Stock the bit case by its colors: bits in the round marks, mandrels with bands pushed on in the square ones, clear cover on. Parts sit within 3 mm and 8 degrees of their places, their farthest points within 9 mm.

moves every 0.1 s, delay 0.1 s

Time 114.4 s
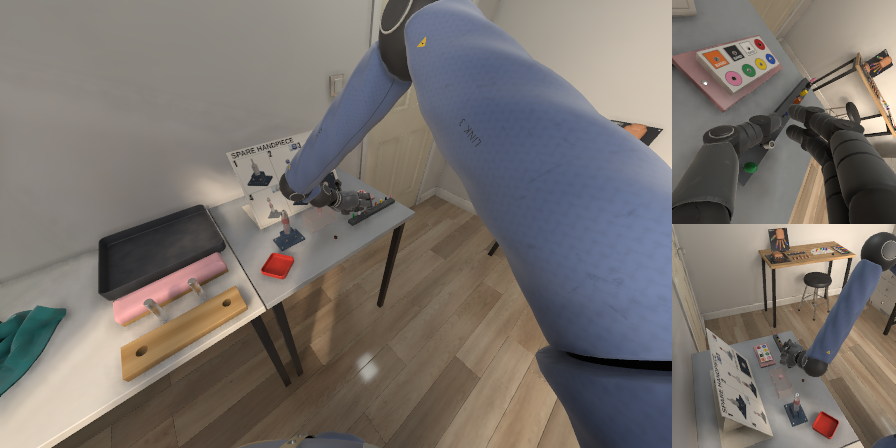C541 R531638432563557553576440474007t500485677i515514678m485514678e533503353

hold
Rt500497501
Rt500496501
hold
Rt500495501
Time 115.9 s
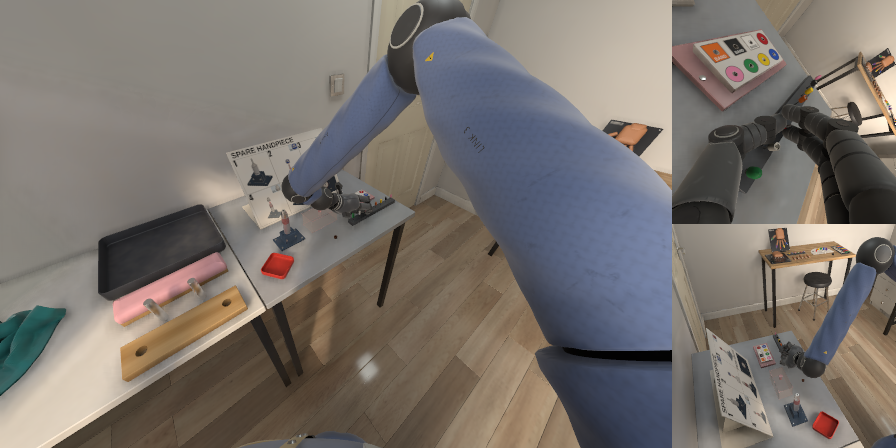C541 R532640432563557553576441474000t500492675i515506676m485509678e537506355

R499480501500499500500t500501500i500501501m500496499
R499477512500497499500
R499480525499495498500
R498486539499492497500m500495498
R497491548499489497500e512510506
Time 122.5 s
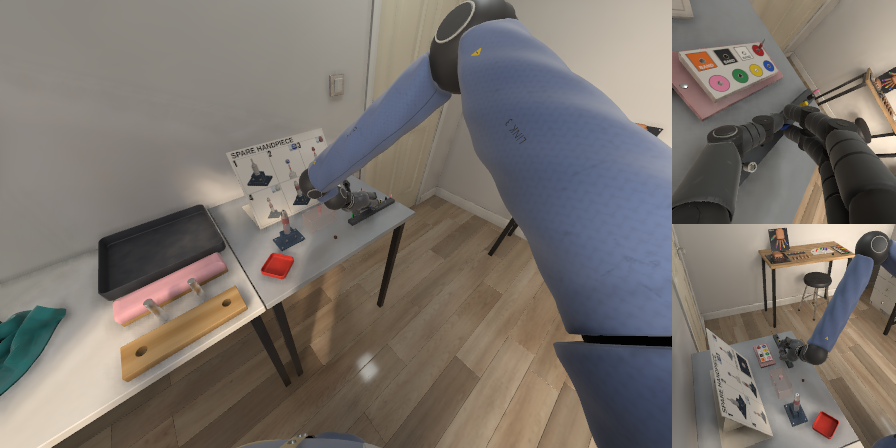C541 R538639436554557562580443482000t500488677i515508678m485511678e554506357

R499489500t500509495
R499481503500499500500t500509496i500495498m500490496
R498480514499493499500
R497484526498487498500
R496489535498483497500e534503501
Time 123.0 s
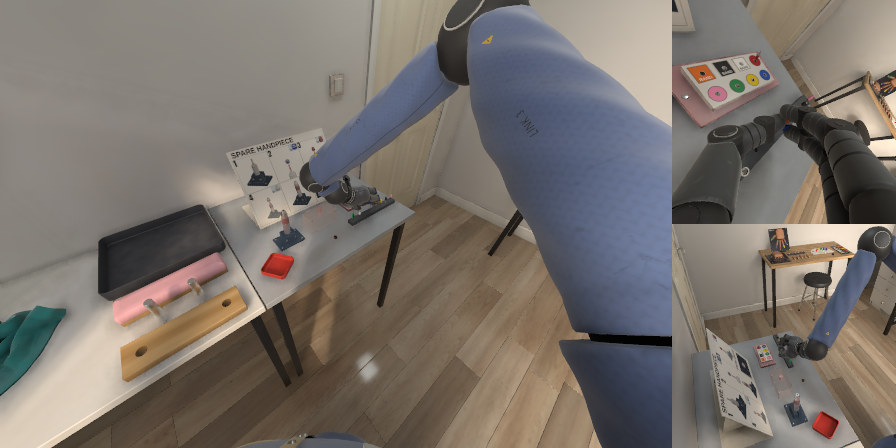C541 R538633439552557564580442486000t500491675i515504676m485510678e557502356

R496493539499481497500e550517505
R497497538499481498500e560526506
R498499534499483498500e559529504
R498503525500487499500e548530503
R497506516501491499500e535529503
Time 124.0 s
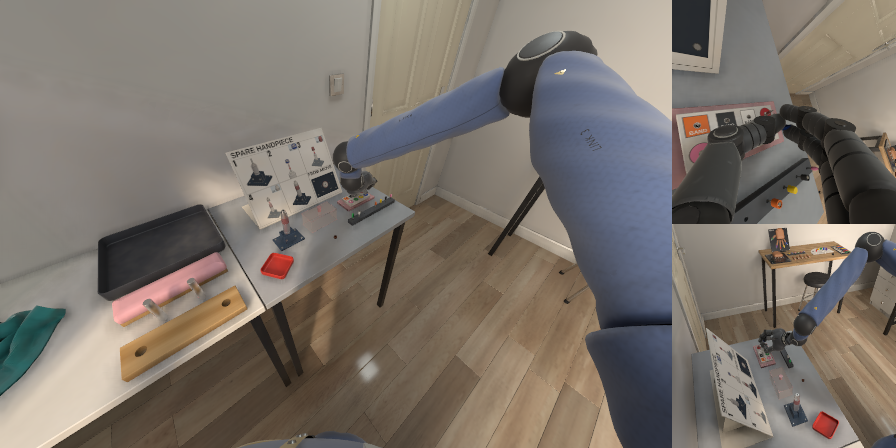C541 R535632463529557577576438517000t500491675i515504676m485510678e588516357

R501502499e507509501
R501503500500500501500e512513501
R501503500e513515501
R499502499e511515501
R499501499e507512501
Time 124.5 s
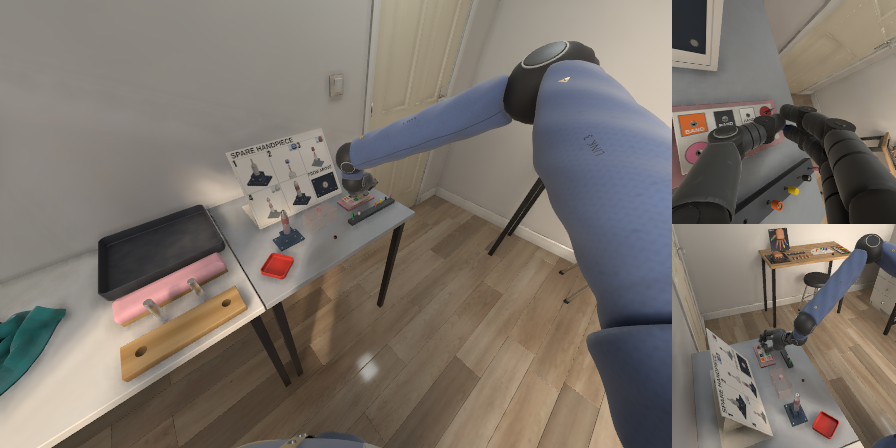C541 R536634463528557577577439517000t500491675i515504676m485510678e592519357

R499501499
R499502499
R499502499
R499502499
R499503499
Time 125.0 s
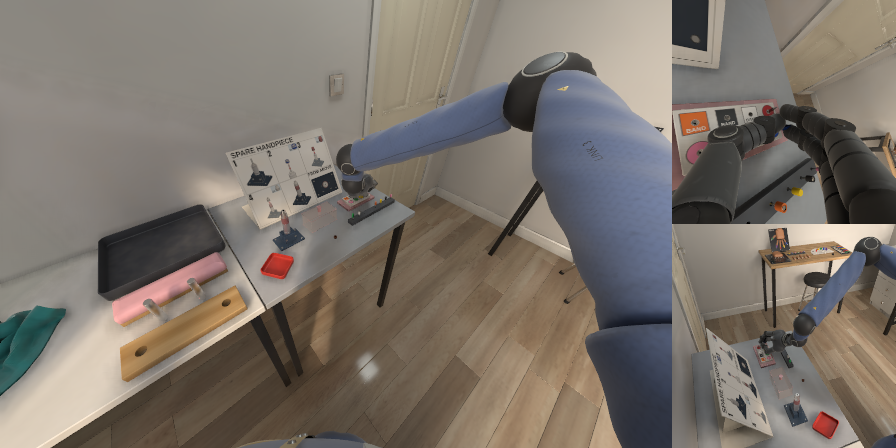C541 R536636463528557577577439517000t500491675i515504676m485510678e593522357

R499503499
R499503499
R499503499
R499504499
hold
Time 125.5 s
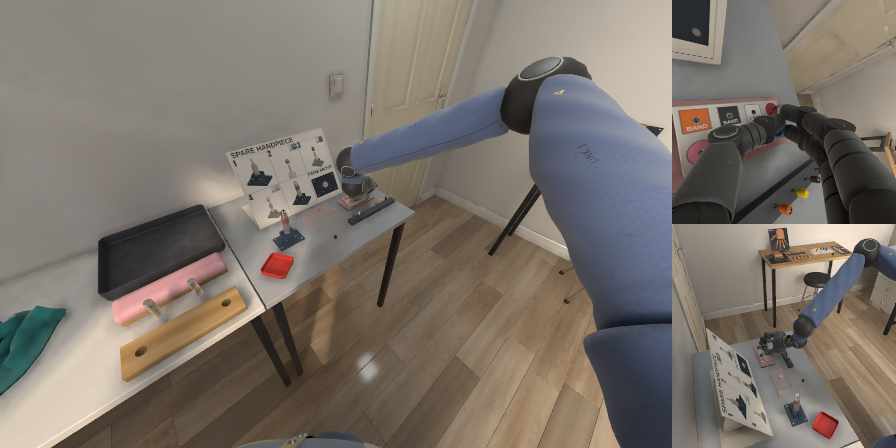C541 R536638463528557577577439517000t500491675i515504676m485510678e593524358

R499498499
hold
hold
hold
hold
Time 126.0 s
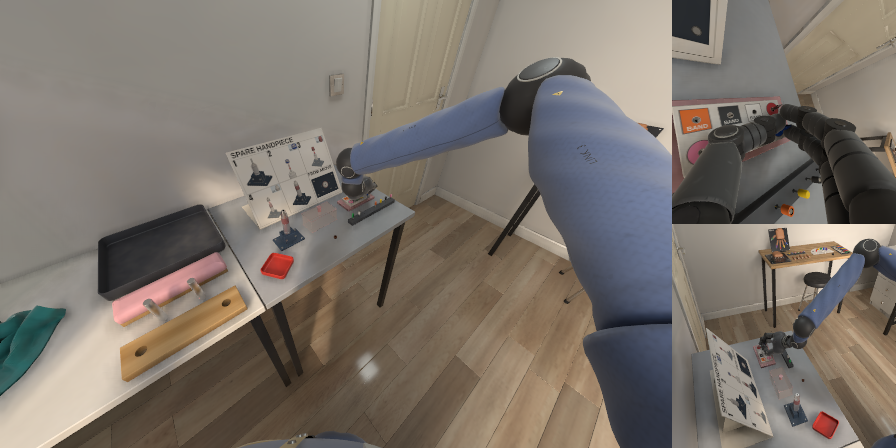C541 R536638463528557577577439517000t500491675i515504676m485510678e592524358

hold
Rt500506498i500497499m500492497
Rt500502499i500499500m500497499
R499498499t500499500i500501500m500501500
Rt500498500i500502500m500502500
Rt500497500i500504500m500503500
Rt500495500i500505500m500504500
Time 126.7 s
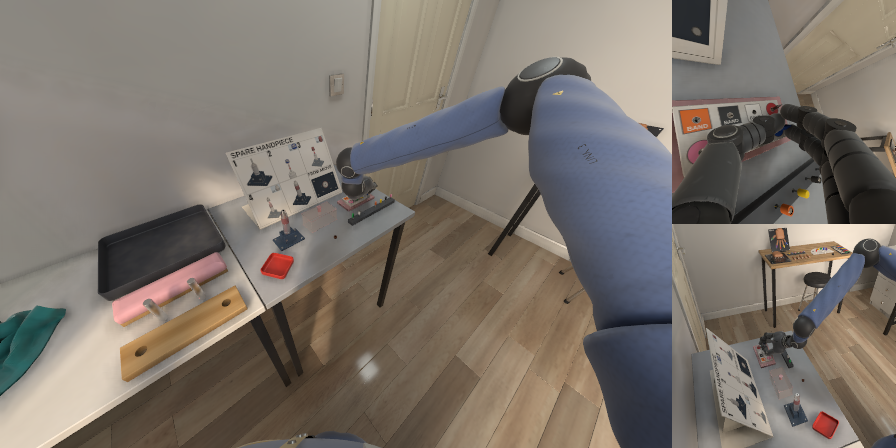C541 R536638463528557577577439517000t500490676i515505676m485512678e593524358

Rt500493501i500508501m500505500
Rt500491502i500507502
R499499499t500491502i500506502m500501500
Rt500490502i500504501
Rt500490503
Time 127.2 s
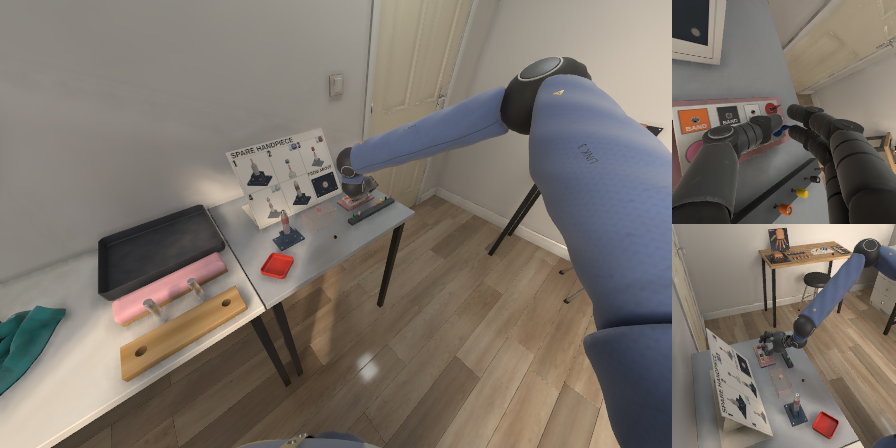C541 R536638463528557577577439517007t500486675i515514677m485517678e593524358

Rt500490503
R498500499t500490503
R498499499t500489504
R498497499
R498490497t500490504
R499481495500501500500t500491503
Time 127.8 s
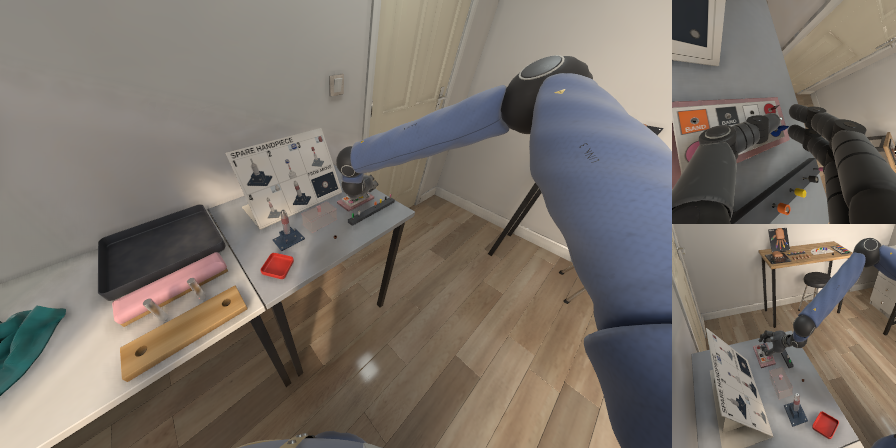C541 R536637463528557577577439517012t500482676i515516678m485517678e593523358

R501471490501505501500t500496501
R504466485501510502500t500505499
R507472483501514502500t500508498
R509481482501517502500e474487502
R511490482502518502500e464485503
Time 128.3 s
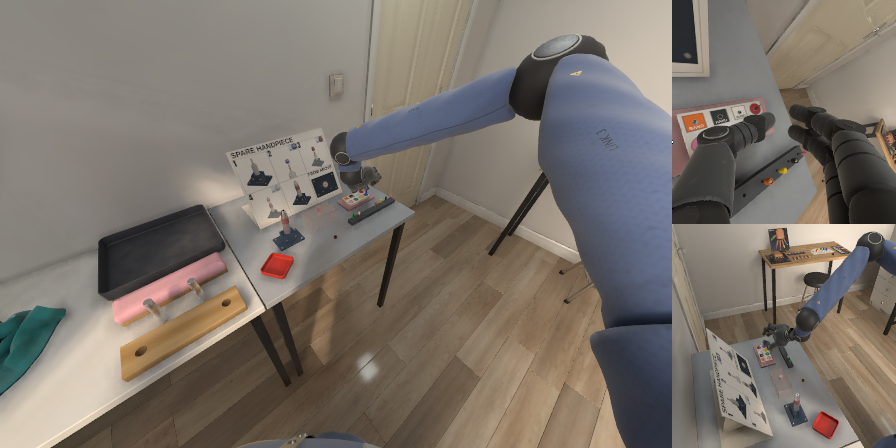C541 R538624458535557574580441507015t500479678i515516678m485517678e591516356

R511493483502519501500e460484502
R512498483502519501500e460489502
R512503483502519502500e461492502
R513512486501517502500e461497503
R513521489501515501500e459500503
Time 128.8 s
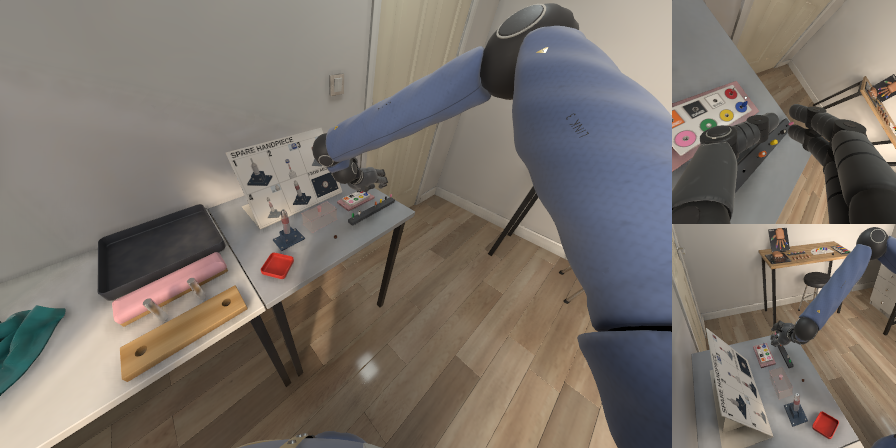C541 R545622449554557562581445480012t500482677i515516678m485517678e574508357

R509527495501510501500e460502502
R505527499500505500500e471508503
R503522501e486514505
R502516501e496516506
R501508500e499511504
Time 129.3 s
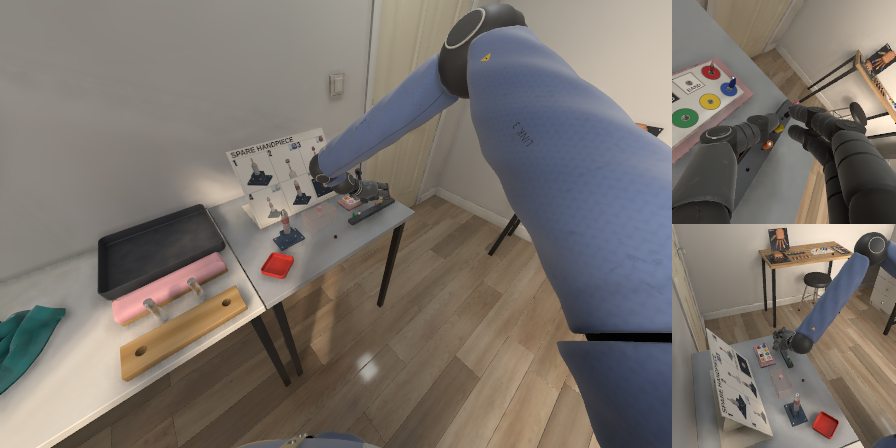C541 R550635446562557554578446468012t500482677i515516678m485517678e559509358

Re500506502
hold
R499498499
Rt500505500i500497501m500495500
R500499499t500506500i500496501
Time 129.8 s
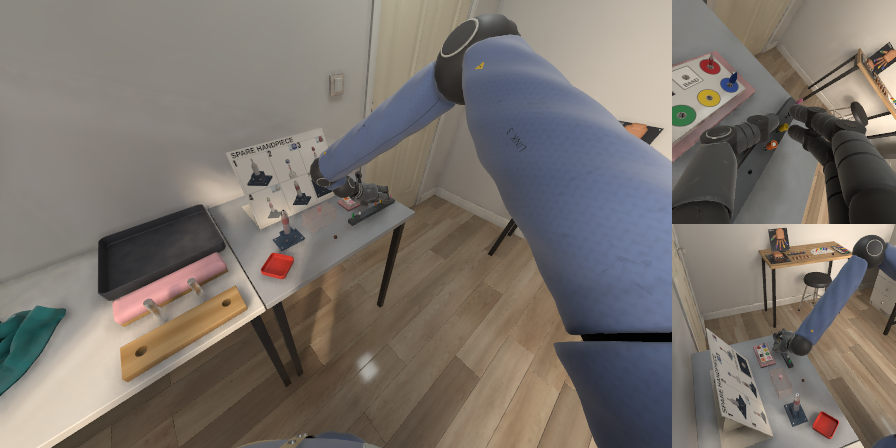C541 R550638447562557554578446468012t500482677i515516678m485517678e558511359

R500498498t500506500i500495500m500494500
Rt500506500i500494500m500494500
Rt500502499i500498499m500498499
R499499499t500505497i500497498m500495497
Rt500509495i500494497m500492496
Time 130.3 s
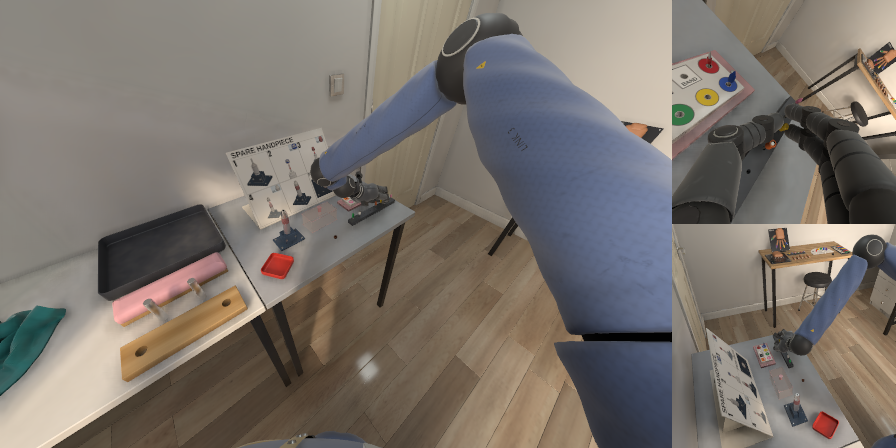C541 R551638446562557554578446468000t500488678i515510678m485512679e559511359

Rt500511495i500493497m500490496
R499497499
R499490499m500489496
R497483500i500497499
R491481503500495500500
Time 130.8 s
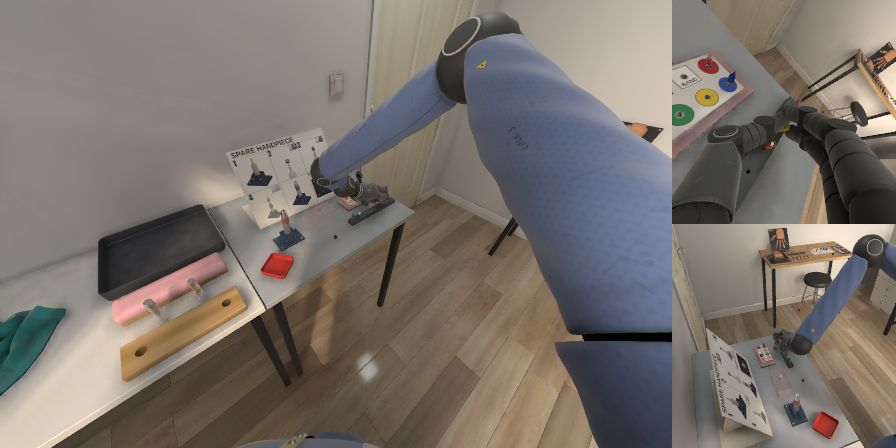C541 R551637446562557554578446468000t500491676i515505676m485512678e559510358

R484484507499489499500
R479488510499486498500
R476493512498484498500
R475495512498483498500e512498499
R476496512499483498500e523506502
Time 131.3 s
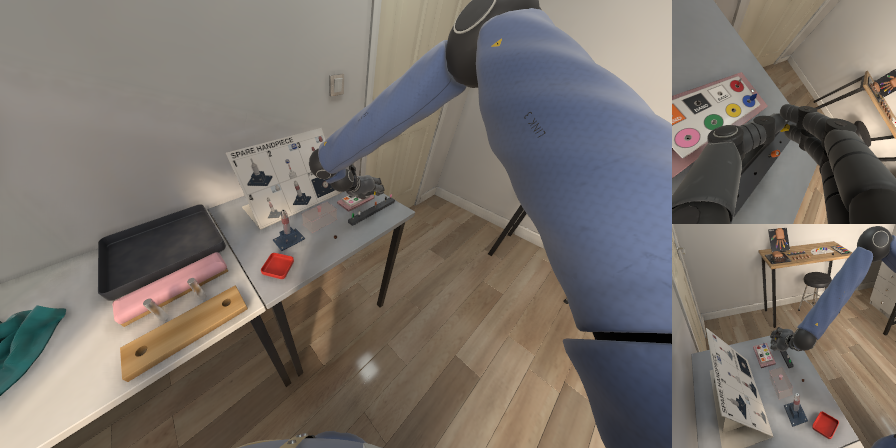C541 R542631451552557563581444483000t500491676i515504676m485512678e560503356

R476498512499483498500e530513504
R479500512499484499500e531516504
R483504508499488499500e526517504
R489507504500492500500e519517504
R494504502m500488495e511512503
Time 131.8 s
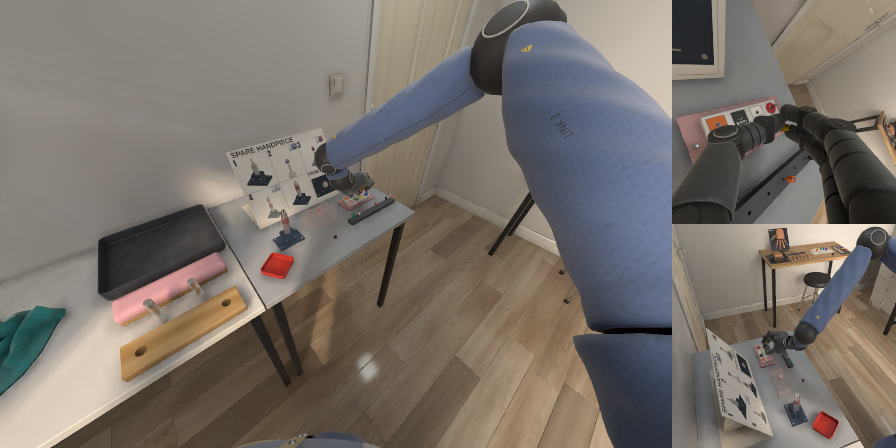C541 R531631458536557574580441507000t500491676i515504676m485512678e572508357

Re506507502
R499499499500499500500
hold
hold
hold
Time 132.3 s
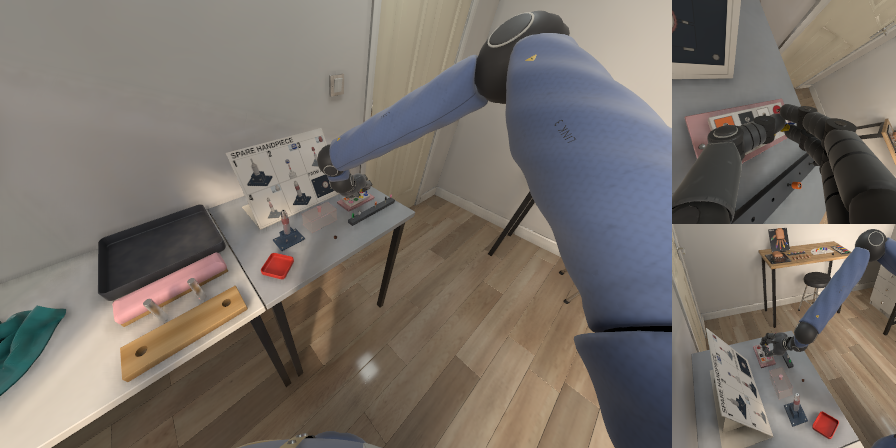C541 R530632458533557575580441510000t500491676i515504676m485512678e575510357

R500500500499500501500e506508502
R500501501498500501500e513512502
R501502501e514516503
R500501500e510514503
R499502499e506512503
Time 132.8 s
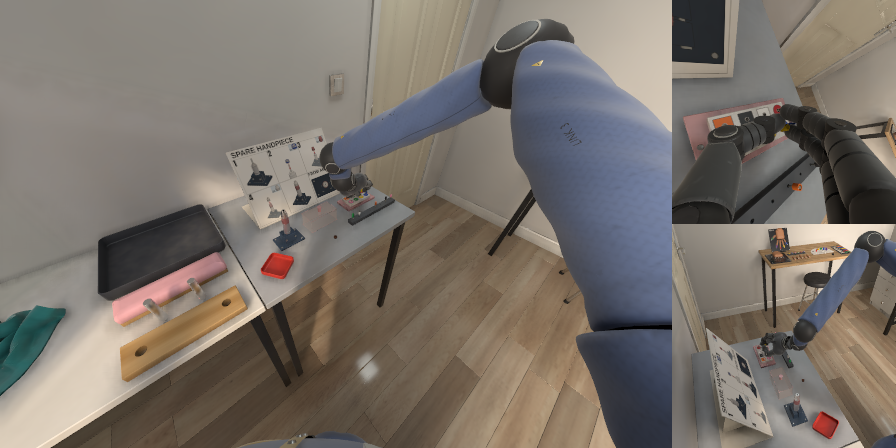C541 R530633459532559574581442511000t500491676i515504676m485512678e579513358

R498501499
R499501499
R499501499
R500503499
R499504499
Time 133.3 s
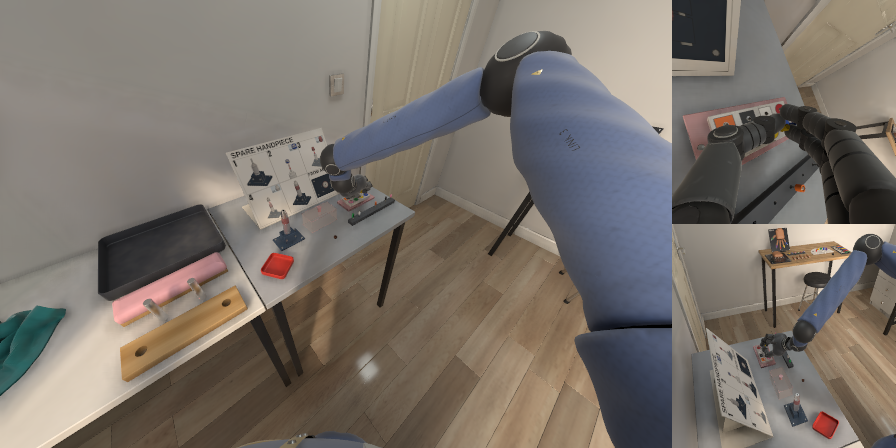C541 R530635459532559574581442511000t500491676i515504676m485512678e580516358

R499504499
R499503499
R499504499e504510502
R499504499t500508497m500487494e507515503
hold
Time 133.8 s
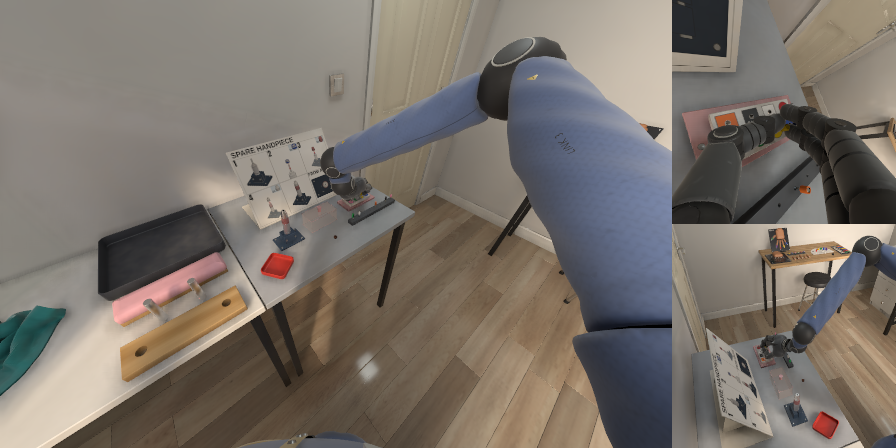C541 R530637459532559574581442511000t500491676i515504676m485512678e580518359

R499498499e498502501
Re497499500
hold
hold
hold
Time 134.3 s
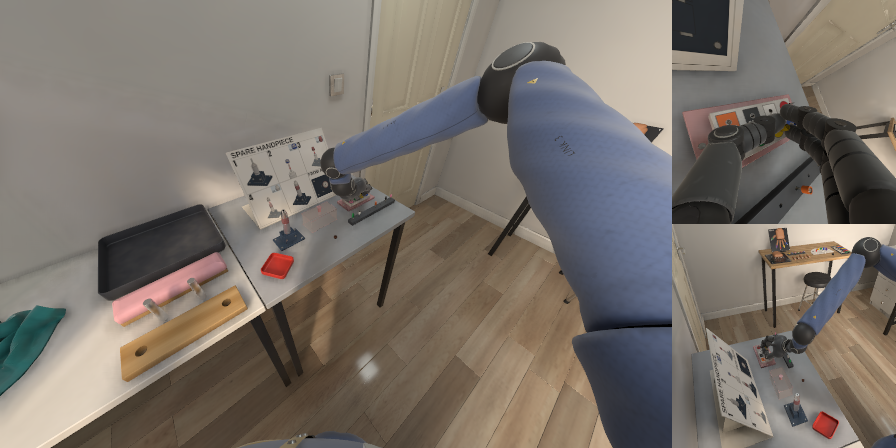C541 R530638459532559574581442511000t500491676i515504676m485512678e581519359

hold
Rt500505498i500498499m500491496
R499498499t500502499i500499500m500497499
Rt500499500i500501500m500501500
R499497499t500498500i500503500m500502500
